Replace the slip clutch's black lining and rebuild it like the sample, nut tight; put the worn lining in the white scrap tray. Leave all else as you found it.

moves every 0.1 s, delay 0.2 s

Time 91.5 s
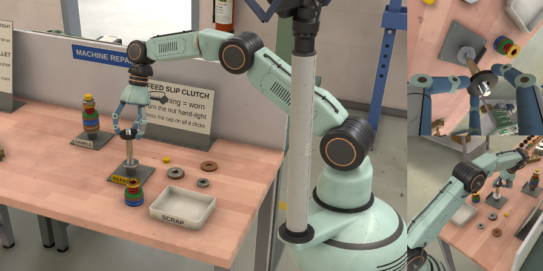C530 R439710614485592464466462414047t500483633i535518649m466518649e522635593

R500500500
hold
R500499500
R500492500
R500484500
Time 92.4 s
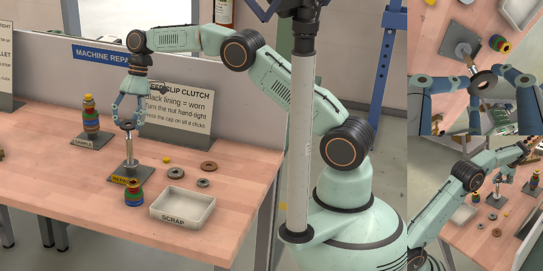C530 R440701613487593464469462413047t500483633i535518649m466518649e523631591

R531496464504487500500
R534501462504487500500
R534505461504487500500
R533508461505486500500
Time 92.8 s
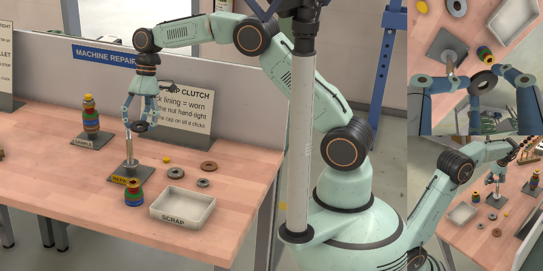C530 R453699599492594468485467407047t500483633i535518649m466518649e533615582

R532512462505485499500
R531517464505484499500
R529523465505483500500
R527528466506483500500
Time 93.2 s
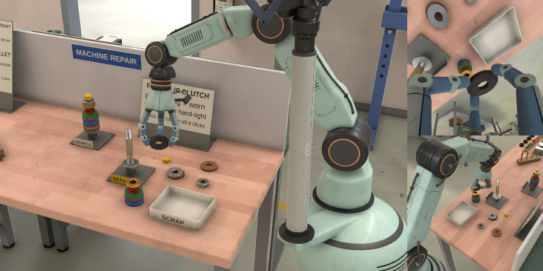C530 R469706581499597475510476404047t500483633i535518649m466518649e542604572

R523535471506483500500
R517540477505483500500
R512545483505484500500
R507545489505487500500
